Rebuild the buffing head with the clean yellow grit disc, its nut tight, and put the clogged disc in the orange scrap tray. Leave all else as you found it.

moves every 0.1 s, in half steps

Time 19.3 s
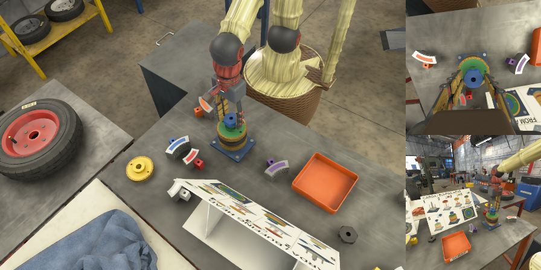C555 R501697401500600500571500429057e550591487

Re493490489
hold
R500498504500504500500
R500496504500530500500
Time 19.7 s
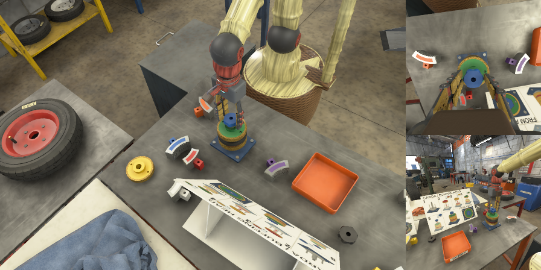C555 R501697401500600500571500429057e550590487

R500496502500560500500
R498496502500586500500
R498498502498600500500
R500498502498606500500
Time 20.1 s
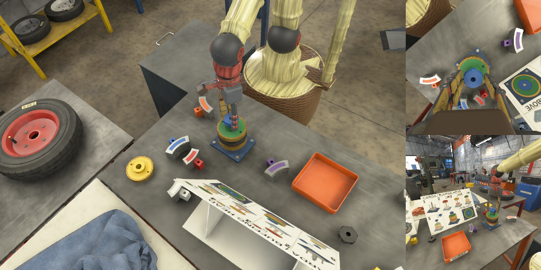C555 R501696401499600500519500402057e550590487

R500498504498608498500
R500498504498610498500
R498496504500610498500
R500496502500608498500
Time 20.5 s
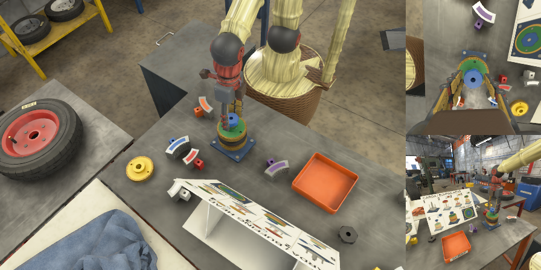C555 R501696401500600500442500418057e550590487

R500498502498608500500
R500498502498608500500
R500496504500608498500
R498496504500610498500
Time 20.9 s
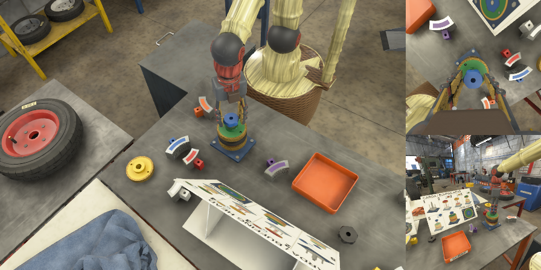C555 R501696401500600500401500485057e550590487

R498498502498610498500
R500496502498608500500
R500496502498608500500
R500496502498608498500
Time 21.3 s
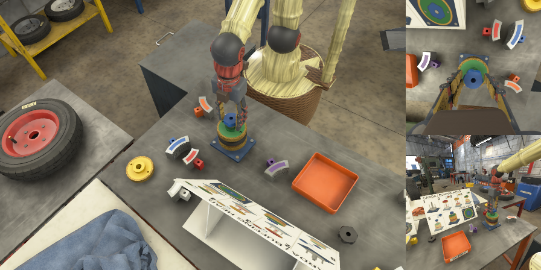C555 R501696401499600500421499562057e550590487

R498498504498608498500
R498498504500610498500
R500496502500610498500
R500496502498608498500
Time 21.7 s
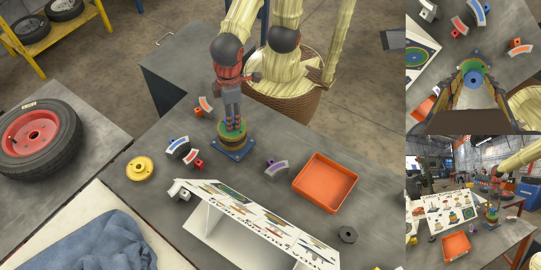C555 R501697401500600500481500598057e550591487

R500496502498608500500
R500496504498608500500
R500498502498608498500
R500498502498608498500
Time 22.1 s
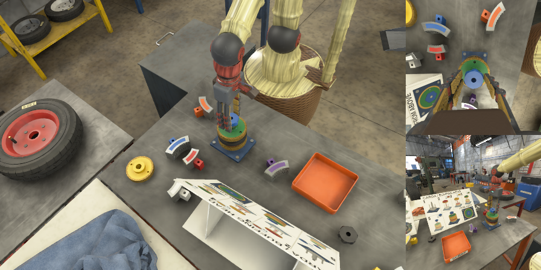C555 R501697401500600500566500575057e550591487

R500498502500604498477
R500496504500576500500
R500496504500542500500
R500496502498518500500
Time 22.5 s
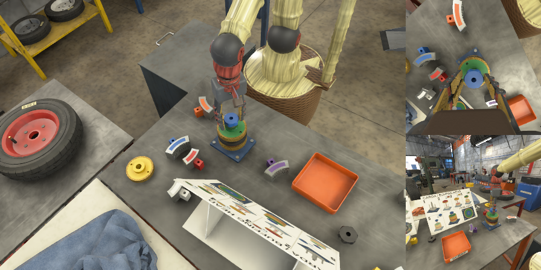C555 R501696401500600500596500528057e550591487

hold
R498498504500500500500
hold
hold
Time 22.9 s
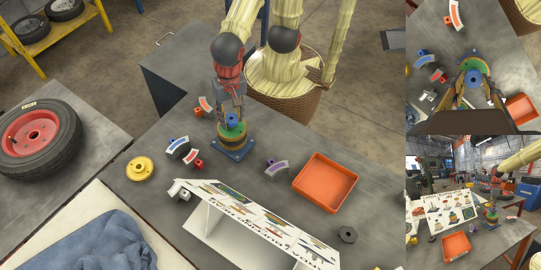C555 R501696401500600500597500526043e550591487

hold
R498498502500470500500
R498498502500436500500
R498498502500412502500
